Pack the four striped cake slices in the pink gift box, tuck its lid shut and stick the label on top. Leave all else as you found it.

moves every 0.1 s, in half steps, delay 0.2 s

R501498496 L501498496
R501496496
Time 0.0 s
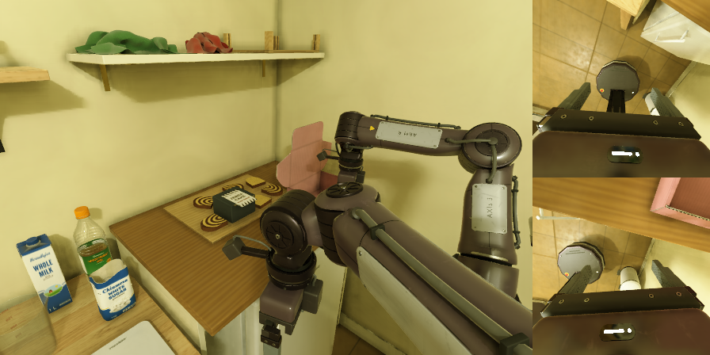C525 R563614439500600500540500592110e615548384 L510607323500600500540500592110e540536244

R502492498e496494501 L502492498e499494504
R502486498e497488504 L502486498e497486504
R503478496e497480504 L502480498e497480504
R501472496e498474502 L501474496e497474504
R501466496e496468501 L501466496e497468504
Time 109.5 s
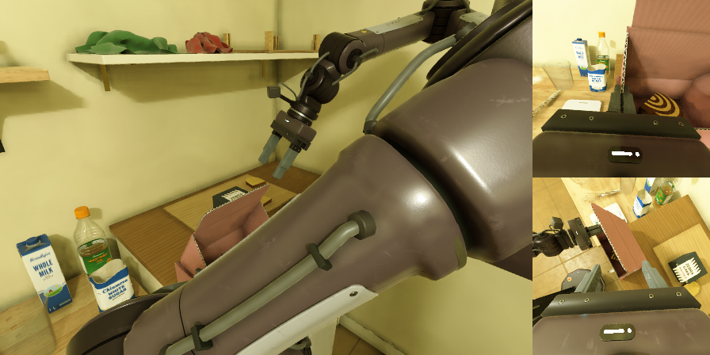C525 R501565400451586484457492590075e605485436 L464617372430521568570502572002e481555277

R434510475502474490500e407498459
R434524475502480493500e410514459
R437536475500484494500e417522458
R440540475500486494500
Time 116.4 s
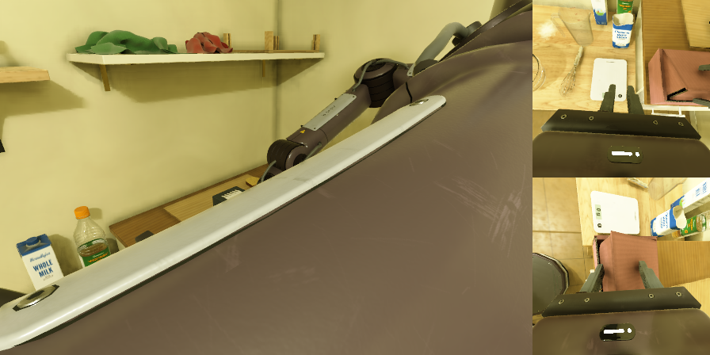C525 R477617378449585492431464563063e568519420 L451611341455577546570499571020e482520240

R509508494475500471500 L483502491479502478500
R507512496476500473500 L483500491481502480500
R506516497478500474500 L486500491481500480500
R504518499481500480500 L490498493485500484500
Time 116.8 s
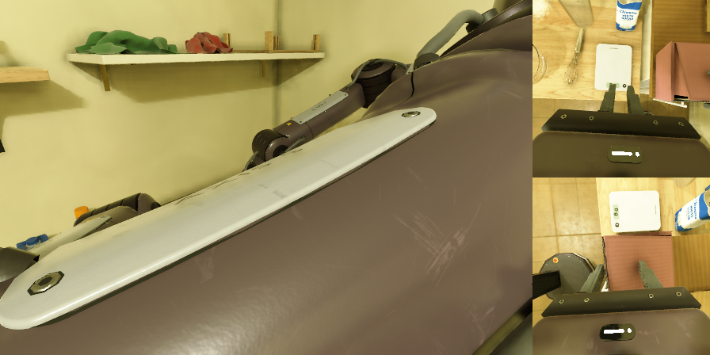C525 R479618377467591475427492567062e565519418 L446611340468589534570498571020e479521245

R504516499485500484500 L497498497492500491500
R504516499490500490500
R503518500496500496500
R503514500
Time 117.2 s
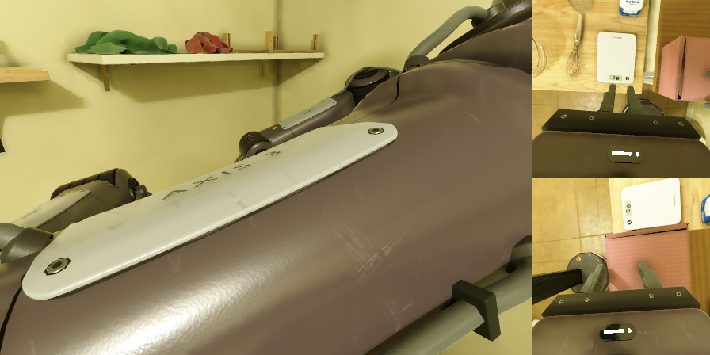C525 R479621377481591462427512567062e561523412 L444611338477594525570498571020e476523251

hold
R503492500
R503470500
R508446506
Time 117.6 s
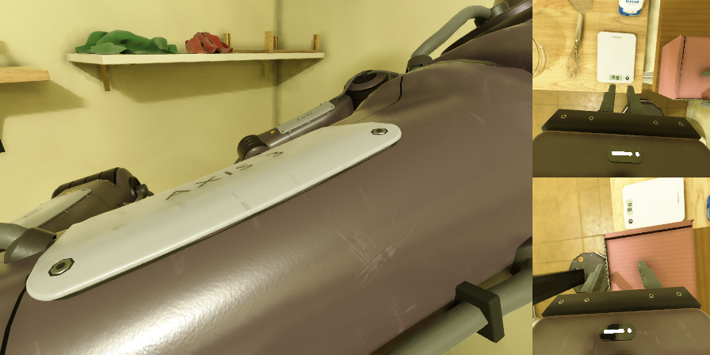C525 R479623377482590461427514567062e560525410 L444611338477594525570498571020e476523251

R518428516
R533426532e529448541
R546432547e540452547
R558448560e550466552
